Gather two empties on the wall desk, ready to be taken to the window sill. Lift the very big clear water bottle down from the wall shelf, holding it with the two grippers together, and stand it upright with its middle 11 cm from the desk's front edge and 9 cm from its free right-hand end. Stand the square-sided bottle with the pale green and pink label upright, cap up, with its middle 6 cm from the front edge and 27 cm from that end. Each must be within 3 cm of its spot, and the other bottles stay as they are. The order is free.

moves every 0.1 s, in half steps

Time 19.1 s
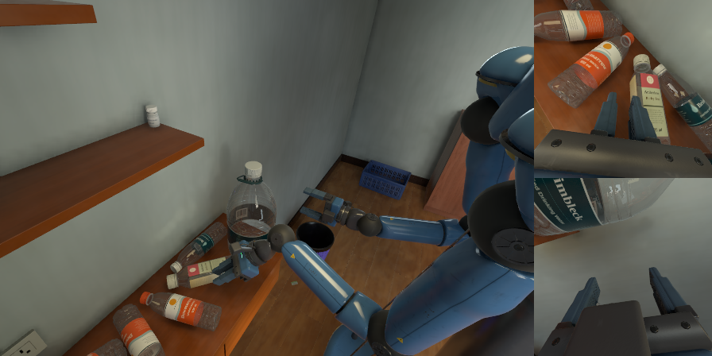C534 R541650440413500550500400500078e671640401 L472671372424564491478488597021e574645322

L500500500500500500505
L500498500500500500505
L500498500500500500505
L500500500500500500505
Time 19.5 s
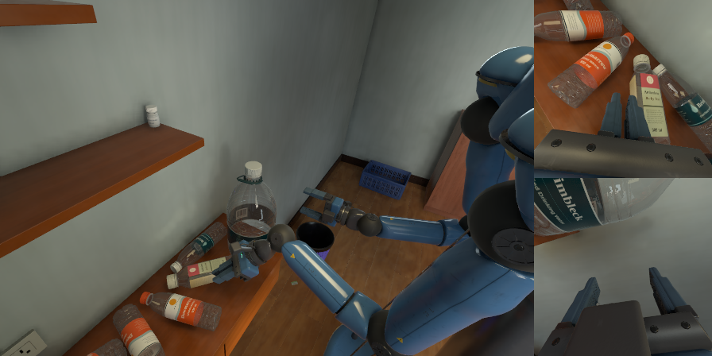C534 R541650440413500550500400500078e671640401 L472671372424564491478488597011e574645322

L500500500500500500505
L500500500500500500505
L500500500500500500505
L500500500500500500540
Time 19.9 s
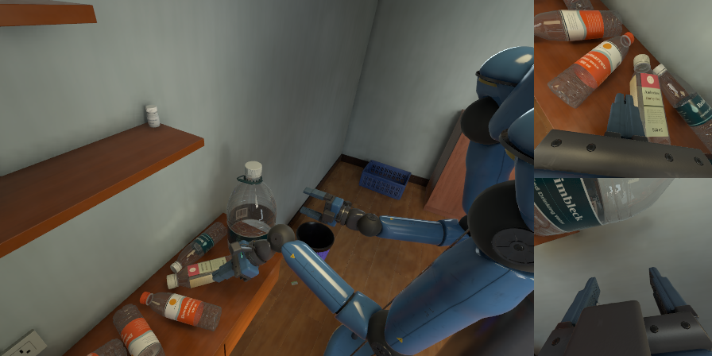C534 R541650440413500550500400500078e671640401 L472671372424564491478488597001e574645322

L496496502502500495540
L490490503505498487540
L483486506506494477540
L476486510507494468540
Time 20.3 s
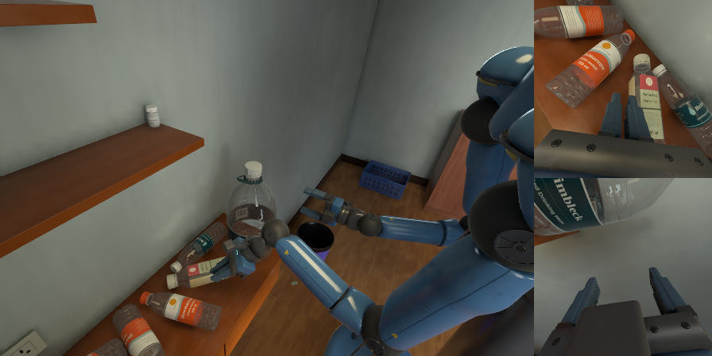C534 R541650440413500550500400500078e671640401 L470670373431572492475487596018e569644325

L470488517508494461540
L469490524508492458540
L476494532508492458531
L486498540507494459500
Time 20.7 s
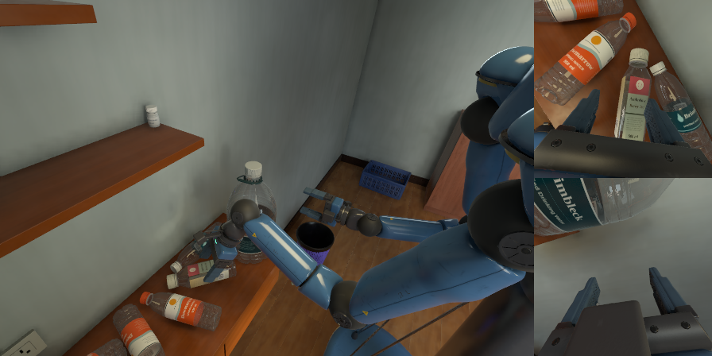C534 R541650440413500550500400500078e671640401 L464668378456590494466490594076e552637336

L499502543504496462500
L509506538502498468500
L515506526501500475500
L511504514498502483500
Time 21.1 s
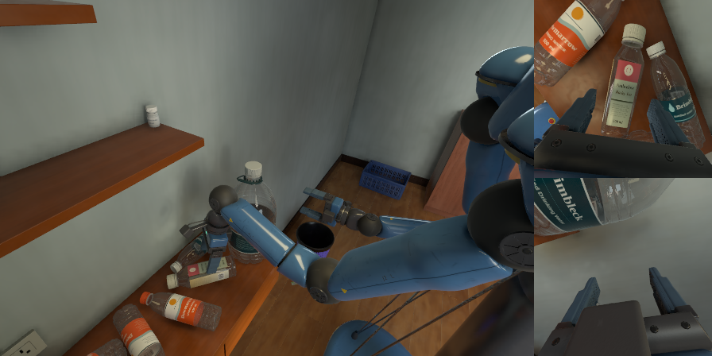C534 R541650440413500550500400500078e671640401 L465669386480598495463498593078e541629343

L505502506497502490500
L504502503
hold
hold
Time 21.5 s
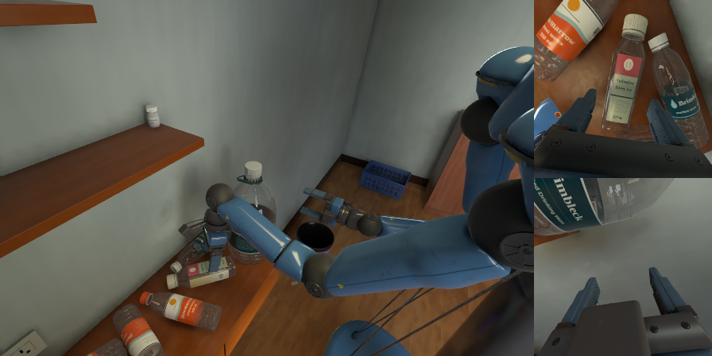C534 R541650440413500550500400500078e671640401 L466670387484598493464500593078e539627344

L499502498
L496518497
L494538496
L494552496500502500500
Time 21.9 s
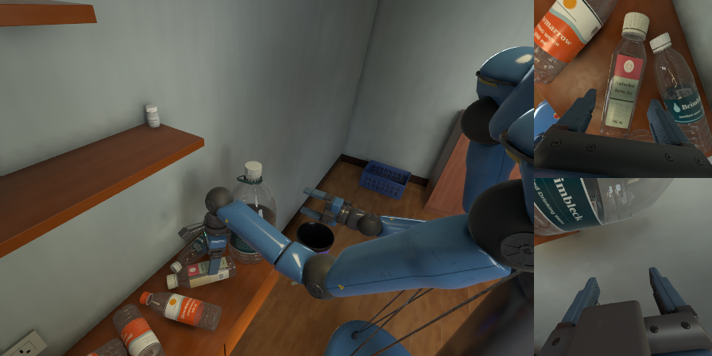C534 R541650440413500550500400500078e671640401 L466672386484598494464500593078e539628344

L491556495
L491550495
L494542496
L497530499
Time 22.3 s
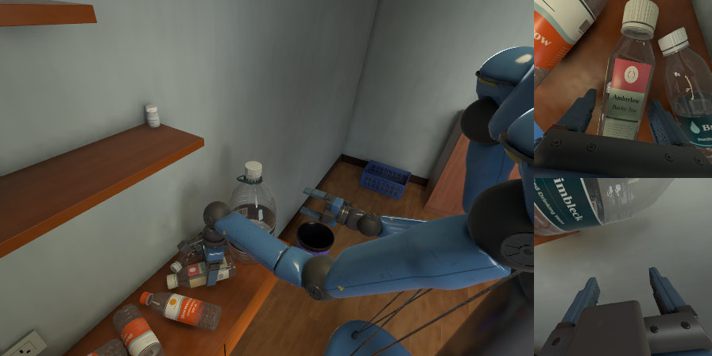C534 R541650440413500550500400500078e671640401 L464684385484599494465500594078e539628343

L497518499500500500496
L497510499
hold
L500500500
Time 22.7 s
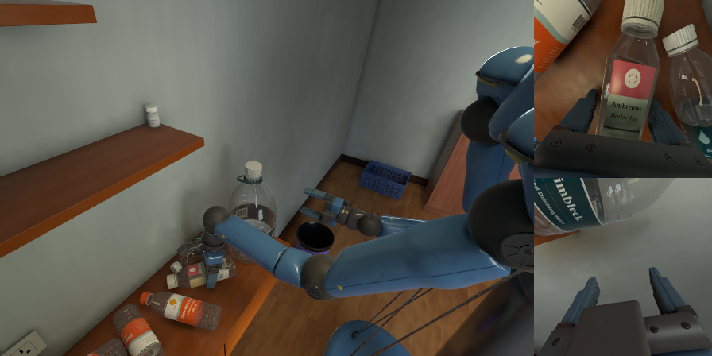C534 R541650440413500550500400500078e671640401 L463688385484599494465500594074e538627343

L500500500500500500496
hold
L500498500500500500496
hold
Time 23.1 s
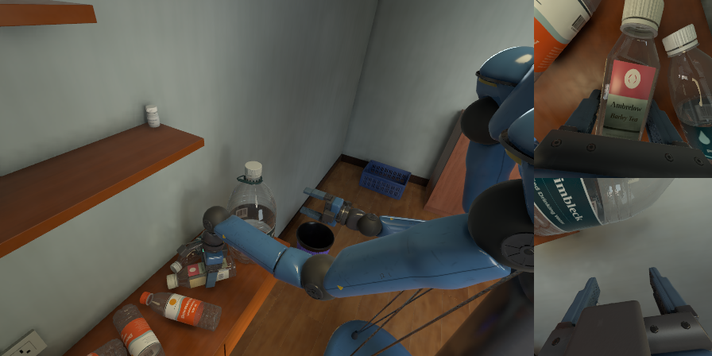C534 R541650440413500550500400500078e671640401 L463688385484599494465500594066e538627343

L500500500500500500496
hold
L500500500500500500496
hold
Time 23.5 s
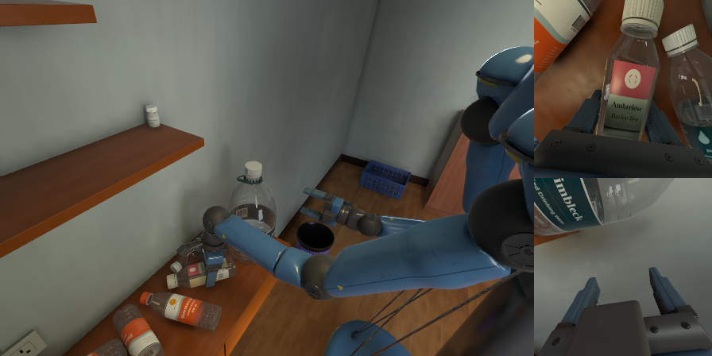C534 R541650440413500550500400500078e671640401 L463688385484599494465500594061e538627343

L500498500500500500496
L500486500500500500505
L501472497501500502500
L497462490499504512500
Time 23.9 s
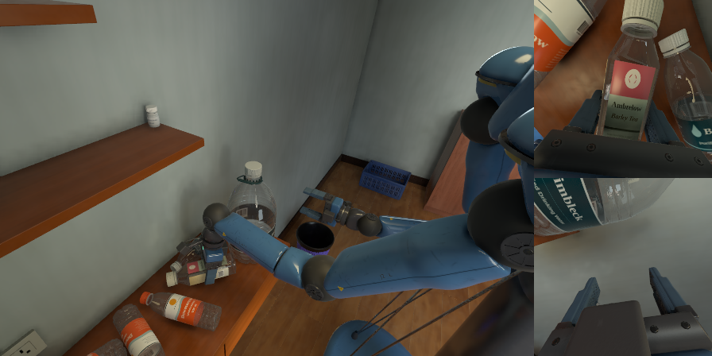C534 R541650440413500550500400500078e671640401 L463685385483598494465500594060e539628343

L494458478497508521500
L490454467494510534500
L488450457492508544500
L490454456491504549500
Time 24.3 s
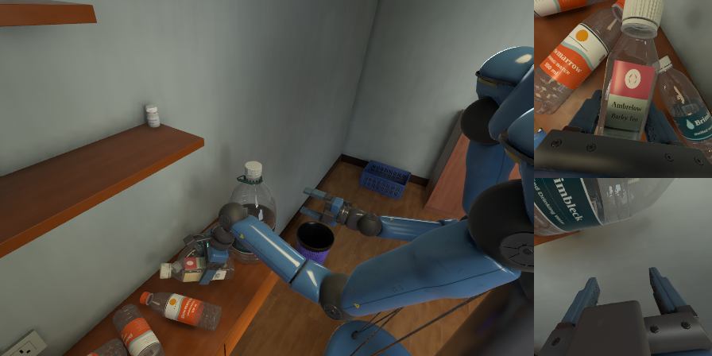C534 R541650440413500550500400500078e671640401 L461675378460591492471496596060e549635337

L495462462491504549500
L506470471489502550500
L516472479490502552500
L527474487490504552500
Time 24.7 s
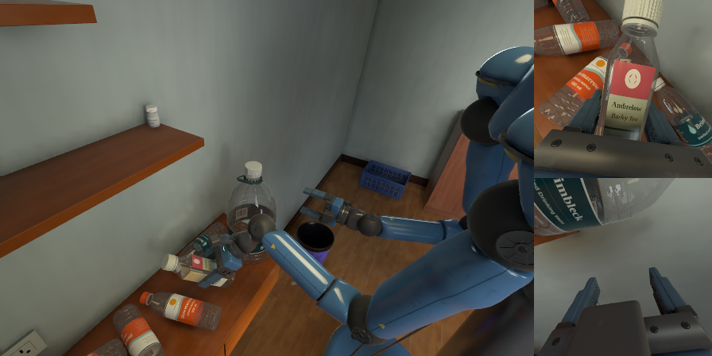C534 R541650440413500550500400500078e671640401 L462668372429569487476493597060e564642329

L537478493489506550500
L545482500489508550500
L546484504489508550500
L545490505491510549500
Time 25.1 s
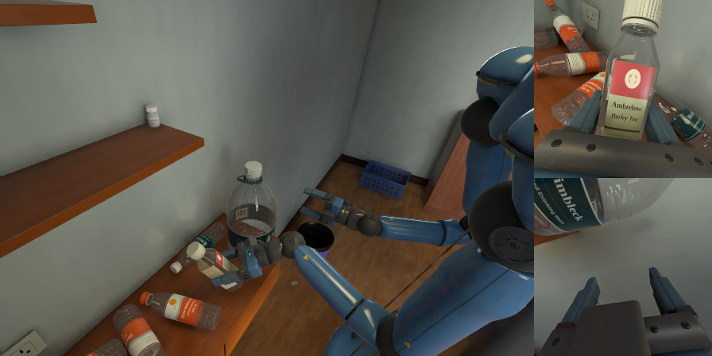C534 R541650440413500550500400500078e671640401 L473663371406532488485493599060e578646319

L542496508491512549500
L534500510490512547500
L527504509490512543500
L517506507493510537500
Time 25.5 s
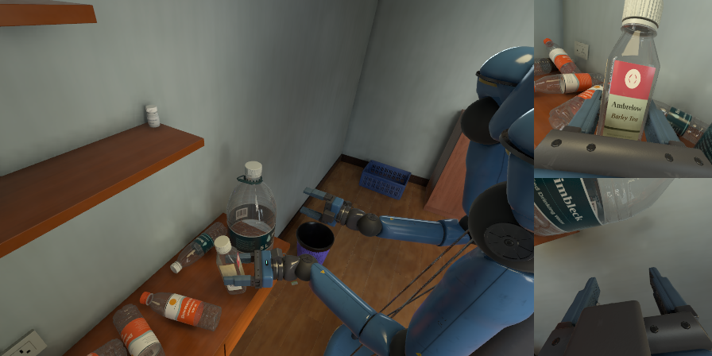C534 R541650440413500550500400500078e671640401 L479663373400502494494497600060e583646312

L509508505495508531500
L504504505495508522500
L503502501496506515500
L500500500497502508500
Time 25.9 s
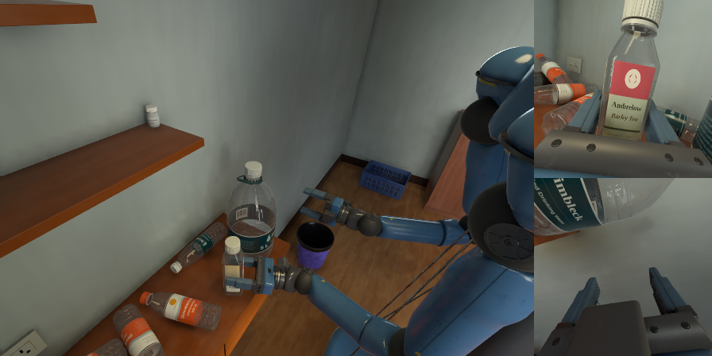C534 R541650440413500550500400500078e671640401 L481665374401483501501500600060e583646313

hold
hold
hold
L502508499
L502518499
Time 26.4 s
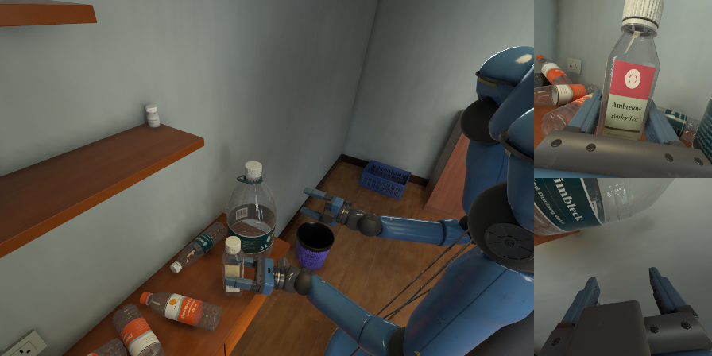C534 R541650440413500550500400500078e671640401 L481665374401483501501500600060e583646313

L500518500
L498512501
L500508500
L500506500500500500534
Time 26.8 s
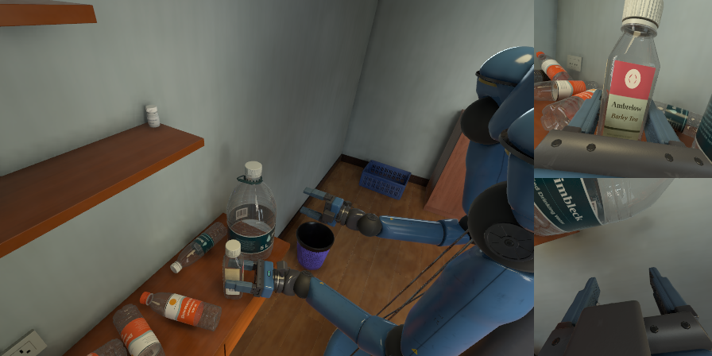C534 R541650440413500550500400500078e671640401 L481668374401483501500500600060e582646315

hold
hold
L500504500
hold
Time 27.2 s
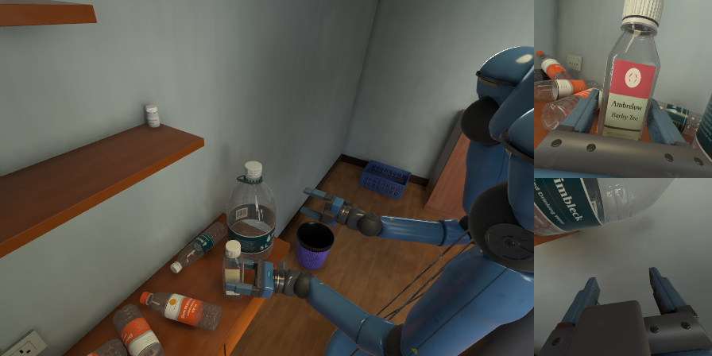C534 R541650440413500550500400500078e671640401 L481669374401483501501500600077e582646315

hold
hold
hold
hold
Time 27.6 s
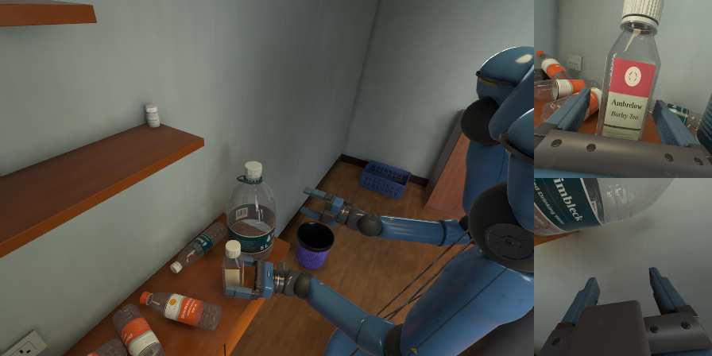C534 R541650440413500550500400500078e671640401 L481669374401483501501500600094e582646315

L515496499
L535492499
L555490498
L571488499
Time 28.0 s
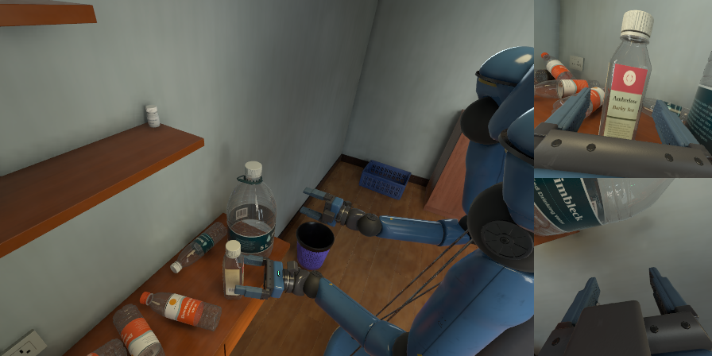C534 R541650440413500550500400500078e671640401 L488668374401483501501500600094e584646311

L584486499
L587486500
L571490499
L547492500
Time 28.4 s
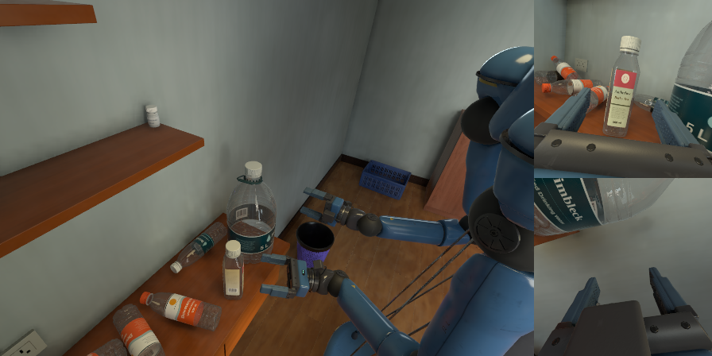C534 R541650440413500550500400500078e671640401 L505665374401483501501500600094e587646303

L522494500
hold
L500500500
hold
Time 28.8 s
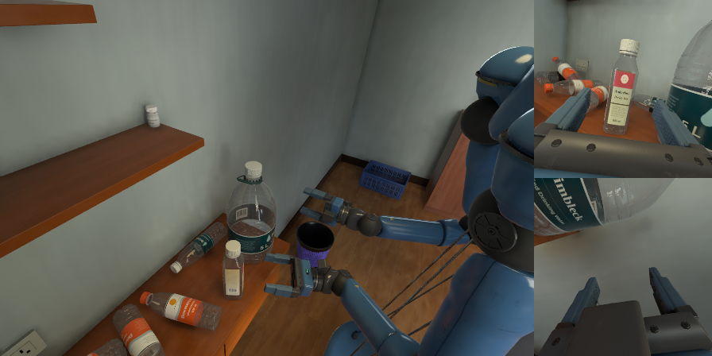C534 R541650440413500550500400500078e671640401 L508665374401483501501500600094e587645302

hold
hold
hold
hold
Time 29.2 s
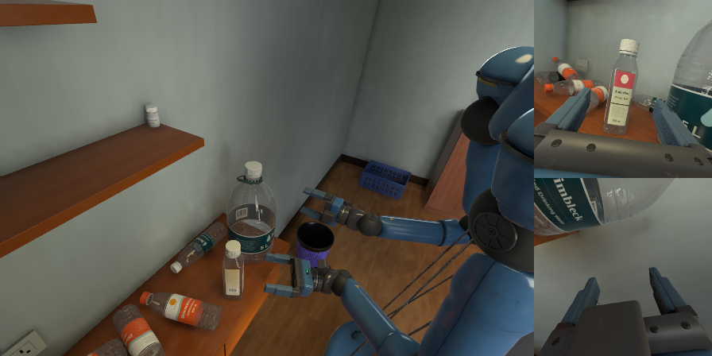C534 R541650440413500550500400500078e671640401 L508665374401483501501500600094e587645302

hold
hold
hold
hold
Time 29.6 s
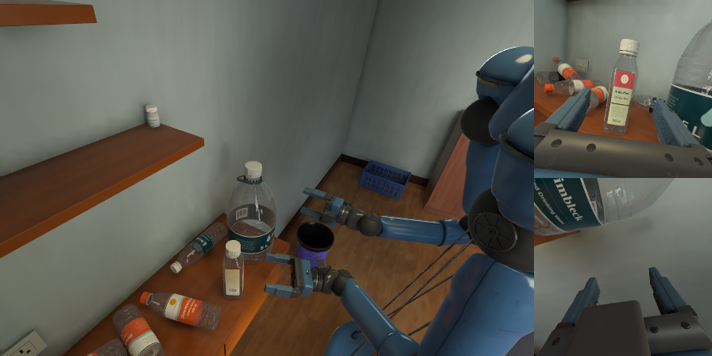C534 R541650440413500550500400500078e671640401 L508665374401483501501500600094e587645302

done
